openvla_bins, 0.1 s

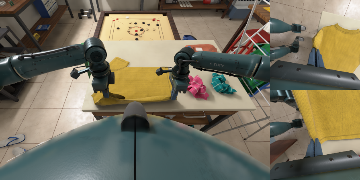R 186 33 602, 0 75 66, -1 -66 75, 3. L -122 17 532, -1 65 76, -1 -76 65, 3. Base. Head 0 55. Camera 1354, 0 -57 -82

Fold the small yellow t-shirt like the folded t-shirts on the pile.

128 125 130 122 128 128 0 128 120 133 126 128 128 0 128 128 128 128 128
